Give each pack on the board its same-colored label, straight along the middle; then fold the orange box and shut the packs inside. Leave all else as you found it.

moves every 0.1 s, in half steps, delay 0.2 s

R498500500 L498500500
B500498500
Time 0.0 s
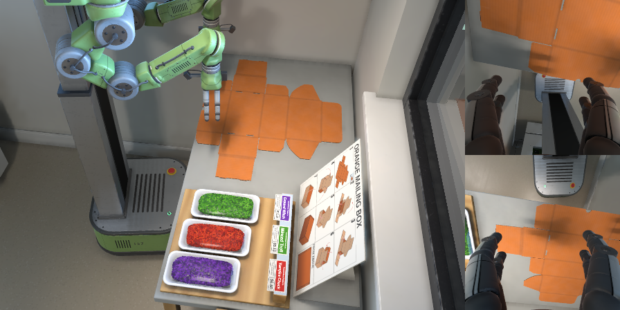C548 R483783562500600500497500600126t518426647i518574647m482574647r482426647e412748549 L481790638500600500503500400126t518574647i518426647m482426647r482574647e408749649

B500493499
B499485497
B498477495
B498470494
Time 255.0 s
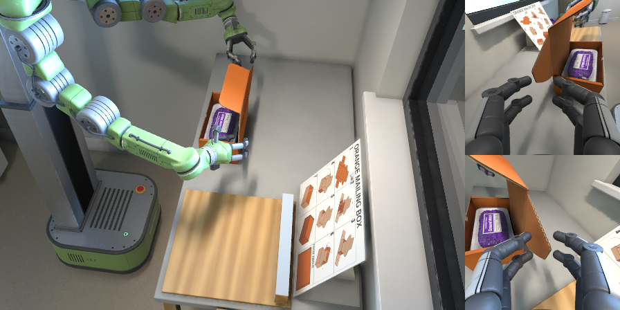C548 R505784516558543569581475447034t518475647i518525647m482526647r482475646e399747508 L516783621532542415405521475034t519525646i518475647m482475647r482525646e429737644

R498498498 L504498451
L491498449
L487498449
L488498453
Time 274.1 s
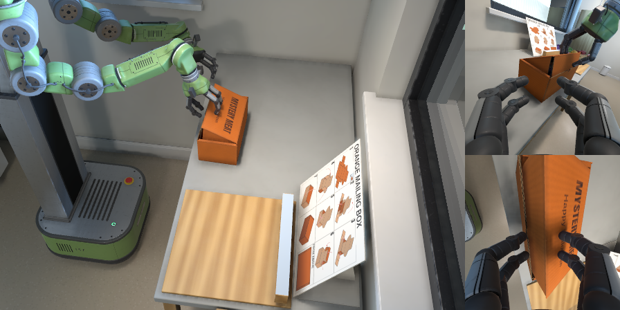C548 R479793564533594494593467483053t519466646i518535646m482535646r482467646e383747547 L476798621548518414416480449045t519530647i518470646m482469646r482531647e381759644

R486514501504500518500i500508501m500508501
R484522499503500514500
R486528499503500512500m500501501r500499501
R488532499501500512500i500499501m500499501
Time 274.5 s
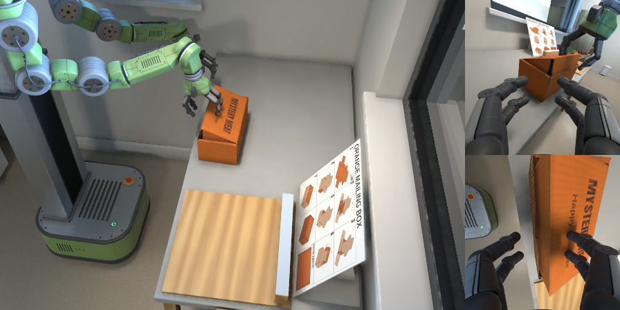C548 R475795565519598497596481482075t519457646i518548646m482548646r482458646e389743548 L476798621548518414416480449045t519530647i518470646m482469646r482531647e381759644

R490530499501500510500i500497500m500497500
R494520499501500506500i500496500m500495500
Ri500495500m500494500
Ri500493501m500492501
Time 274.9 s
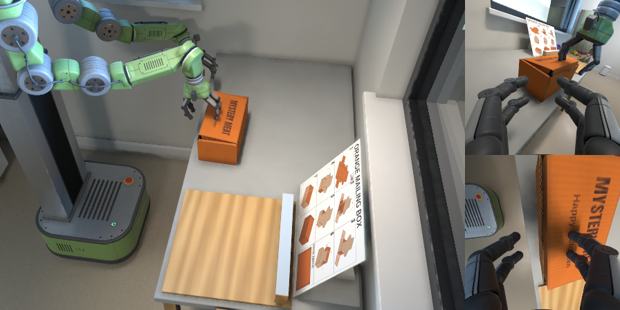C548 R474798565515599498597485482077t519457646i518550646m482550646r482457647e390743548 L476798621548518414416480449045t519530647i518470646m482469646r482531647e381759644

Ri500492501m500491501
Ri500492500m500492500
R496506498m500493500
R496510498i500495500
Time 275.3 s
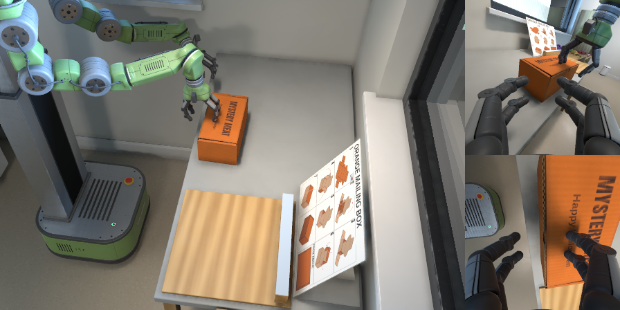C548 R474801565513599498597487482072t519457646i518544647m482544647r482457647e391743548 L476799621548518414416480449045t519530647i518470646m482469646r482531647e381759644

R496514498
R498514498
R498518498i500499500m500498500
R496522498
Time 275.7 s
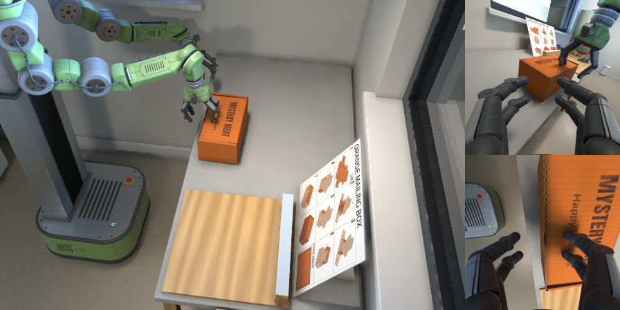C548 R474802565514599498597486482068t519457646i518541646m482541646r482457647e390744548 L476798621548518414416480449045t519530647i518470646m482469646r482531647e381759644

R496524498i500501501m500499501
R496526498m500500501
R496526498i500502501
R494528499i500503501m500501501
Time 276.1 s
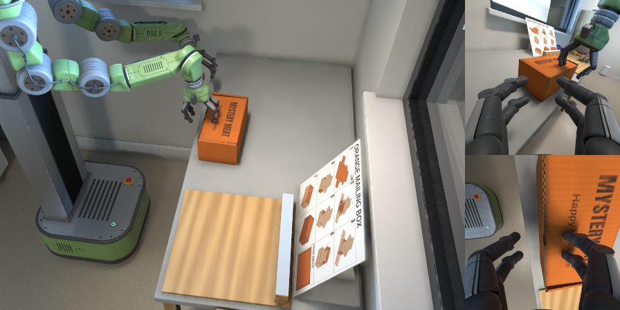C548 R474802565516599497597484482067t519457646i518540646m482540646r482457647e390744548 L475798621548518414416480449045t519530647i518470646m482469646r482531647e381759644

Ri500504501m500502501
R496528498m500502502
Ri500504502m500502502
hold
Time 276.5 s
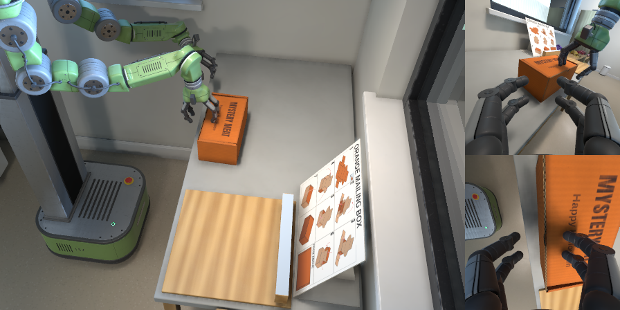C548 R474803565517599497597483482068t519457646i518541646m482541646r482457647e389745548 L475798621548518414416480449045t519530647i518470646m482469646r482531647e381759644

R498526498i500505502m500503502
R498512498
R500494498i500506502m500503502
R502478496i500505501
R503462494503500506500m500502501
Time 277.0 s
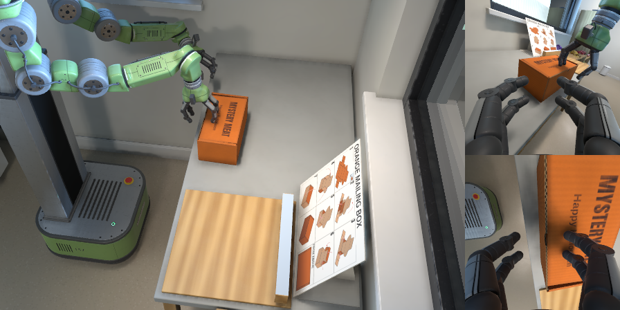C548 R473802565515599497597485482071t519457646i518544647m482543647r482457647e390744548 L475798621548518414416480449045t519530647i518470646m482469646r482531647e381759644

R498450482502500504500i500498499m500499499
R491450467i500497499
R487458445500500504500i500497499
R485466427500500504500
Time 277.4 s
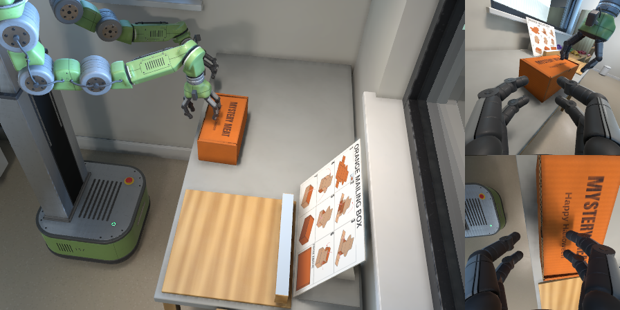C548 R474794561512599498598488482072t519457646i518545647m482543647r482457647e390740547 L476799621548518414416480449045t519530647i518470646m482469646r482531647e381759644

R486472417501500506500
R486472415
R484472415500500504500
R482472415500500504500
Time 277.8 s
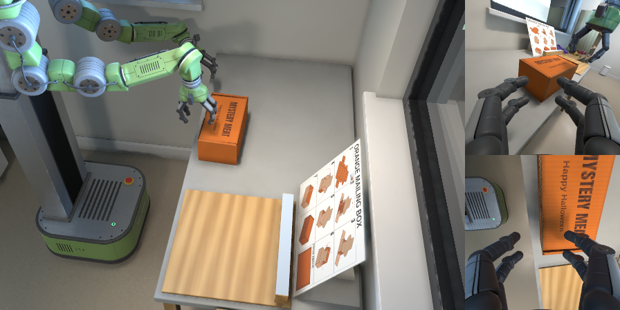C548 R471787546509600499598491482070t519457646i518543647m482543647r482457647e389738541 L476798620548518414416480449045t519530647i518470646m482469646r482531647e381759644

R482472417501500506500
R484472417499500506500
R486474417e507488471
R487474421500500504500e507492471
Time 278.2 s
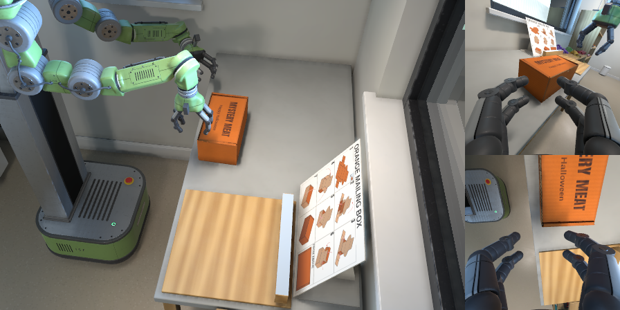C548 R467782529506600499598494482070t519457646i518543647m482543647r482457647e388735535 L476798620548518414416480449045t519530647i518470646m482469646r482531647e381759644

R489482447
R494492476
hold
R498498502
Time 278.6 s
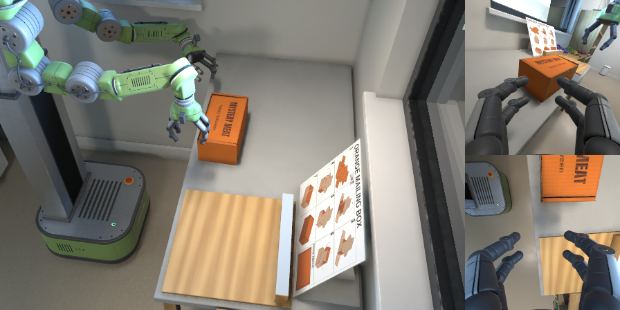C548 R466778517504600500598496482070t519457646i518543647m482543647r482457647e389734531 L476798620548518414416480449045t519530647i518470646m482469646r482531647e381759644

hold
hold
hold
R496498502
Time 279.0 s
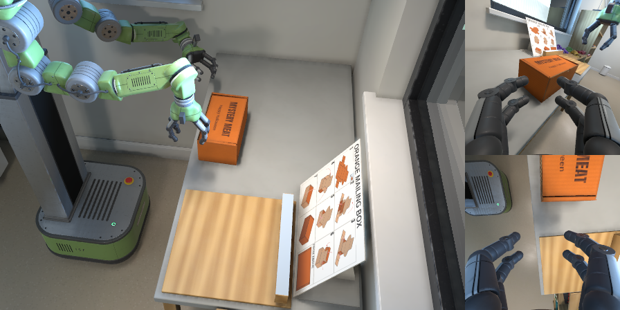C548 R466778518504600500598496482070t519457646i518543647m482543647r482457647e389734531 L476798620548518414416480449045t519530647i518470646m482469646r482531647e381759644

hold
hold
hold
hold
hold
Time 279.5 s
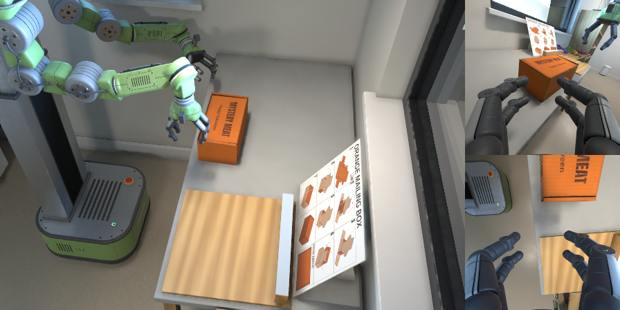C548 R465778518504600500598496482070t519457646i518543647m482543647r482457647e389734531 L476798620548518414416480449045t519530647i518470646m482469646r482531647e381759644

hold
hold
hold
hold
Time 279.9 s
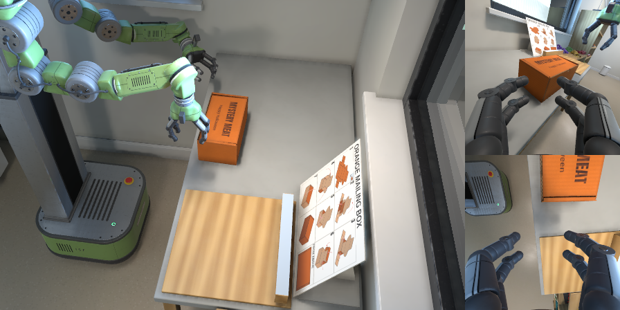C548 R465778518504600500598496482070t519457646i518543647m482543647r482457647e389734531 L476798620548518414416480449045t519530647i518470646m482469646r482531647e381759644

hold
hold
hold
hold
